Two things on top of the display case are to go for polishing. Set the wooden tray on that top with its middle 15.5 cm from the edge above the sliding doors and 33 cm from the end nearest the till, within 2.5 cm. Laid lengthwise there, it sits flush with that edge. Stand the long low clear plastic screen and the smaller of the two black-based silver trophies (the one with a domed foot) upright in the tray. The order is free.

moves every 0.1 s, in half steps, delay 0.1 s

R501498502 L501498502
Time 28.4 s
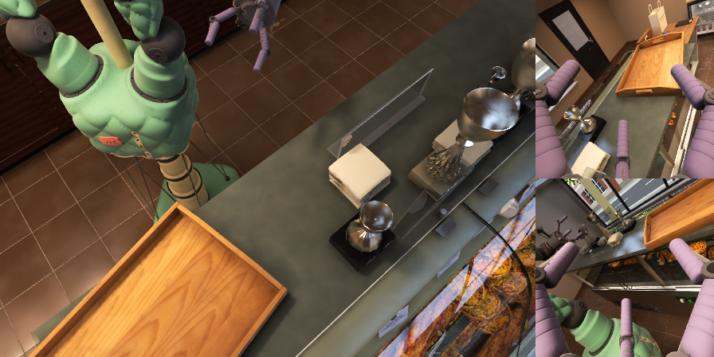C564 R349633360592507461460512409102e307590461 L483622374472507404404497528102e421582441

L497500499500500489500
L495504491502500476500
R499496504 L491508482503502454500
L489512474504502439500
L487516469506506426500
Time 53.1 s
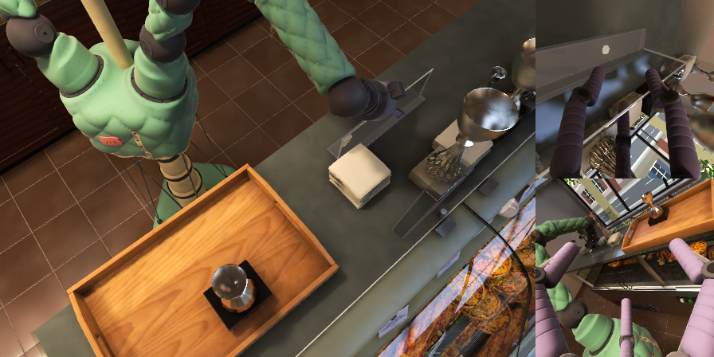C564 R349633360592507461460512409102e307590461 L566679385556569545515437576039e477602416

L497496503498500501461
hold
L497496503500500500500
hold
hold
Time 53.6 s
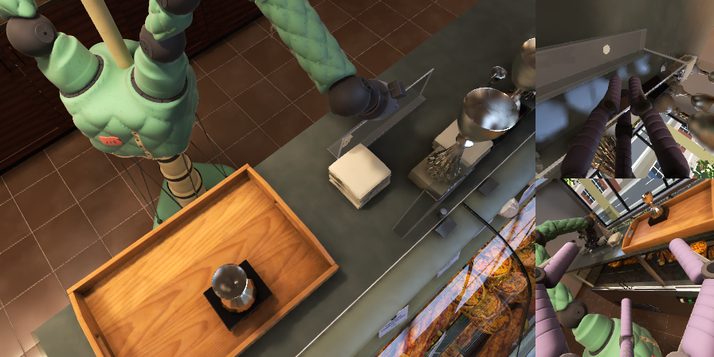C564 R349633360592507461460512409102e307590461 L566679385556570545516438577010e477602416

hold
L496478506
L494458506
L494432508
L491418512
L491414512
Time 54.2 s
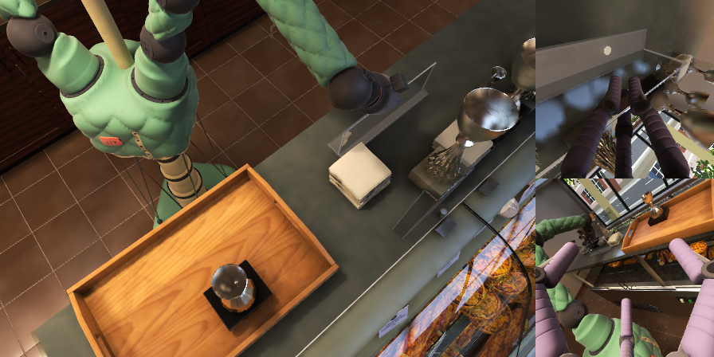C564 R349633360592507461460512409102e307590461 L566671386556570545516438577010e474599419

L491418510
L492432507
L494450506
L496468506
hold
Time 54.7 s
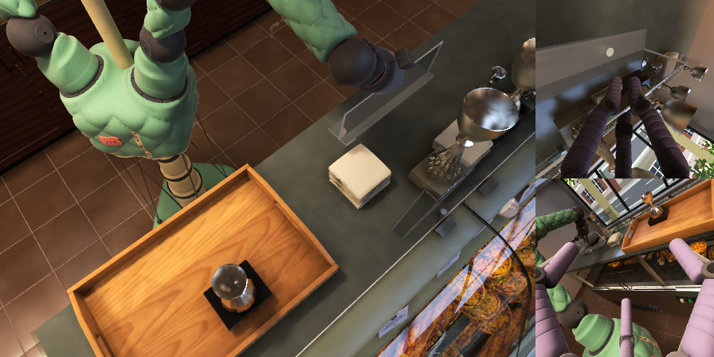C564 R349633360592507461460512409102e307590461 L565659387556570545516438577010e471596421

hold
hold
L483494495500512500500
L469492485500524500500
L450490473500538500500
L437488467500548500500
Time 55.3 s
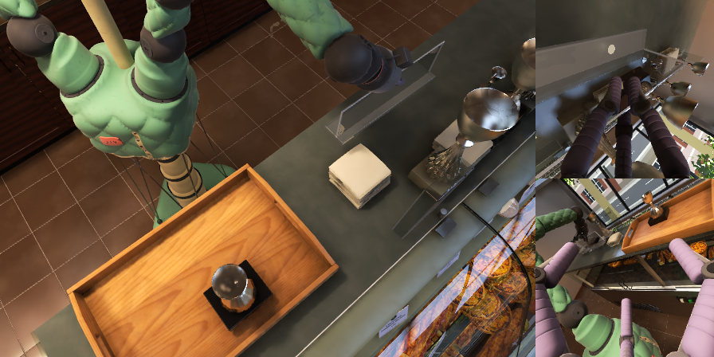C564 R349633360592507461460512409102e307590461 L562658385560569540522438575010e467594425

L429490461500556500500
L426492458500558500500
L425492456499560503500
L425492456499560503500
L423490457501560502500
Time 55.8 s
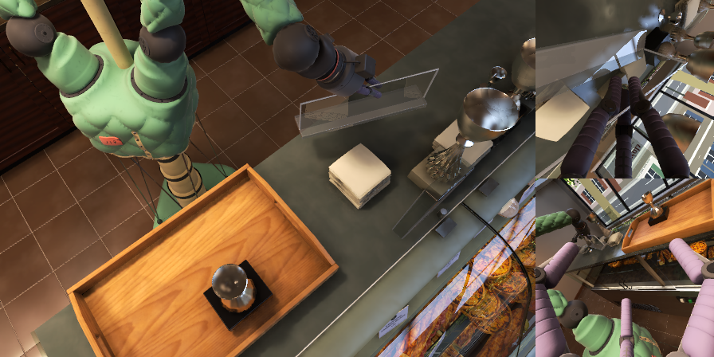C564 R349633360592507461460512409102e307590461 L548657376571569512551438559010e456588439

L423488457500560500500
L421488456500560500500
L423490457500560500500
L421490456500562500500
L423490457500562500500
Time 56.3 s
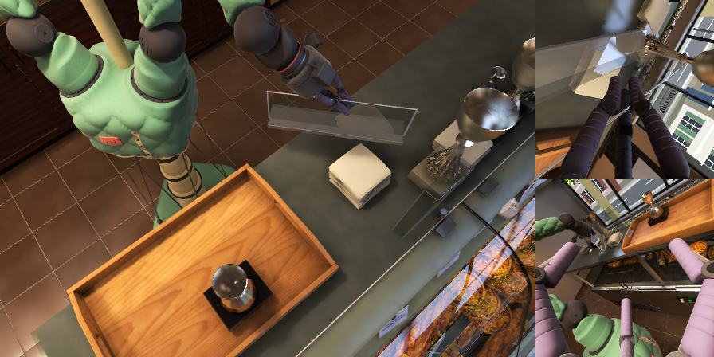C564 R349633360592507461460512409102e307590461 L533656366570569483570437534010e450586449

L421488458498562501500
L421488458498560501500
L421490456500560500500
L420492454500560500500
L422492453500560500500
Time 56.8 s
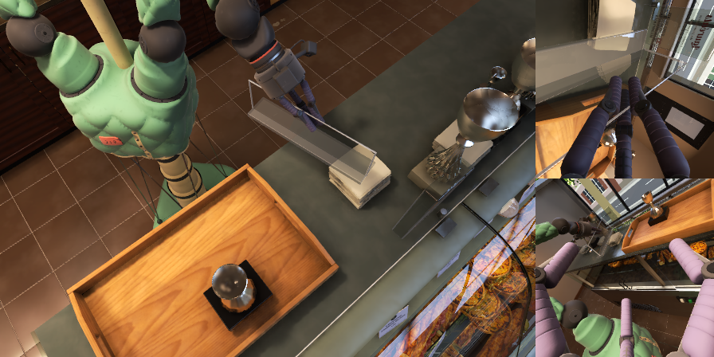C564 R349633360592507461460512409102e307590461 L514655355552570451578438495010e444586459

L422492453500560500500
L423490451498558501500
L421492449498558501500
L419492446498560501500
L417494444498560501500
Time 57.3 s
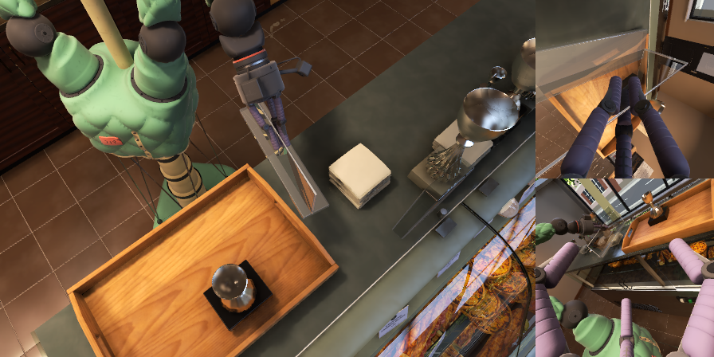C564 R349633360592507461460512409102e307590461 L498655344526570434569438462010e445586459

L414492441498562501500
L411494440498562501500
L408496437498562501500
L407498435498562501500
L407498433498562501500
